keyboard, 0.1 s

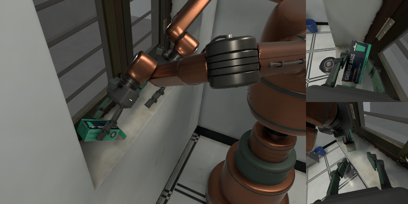R -45 591 717, -65 57 -50, -61 0 80, 74. L -198 597 557, -60 66 -46, -60 1 80, 59. Camera 718, -1 65 76, 100 1 0

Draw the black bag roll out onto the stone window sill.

L> a1 s2 k1 j1 x1
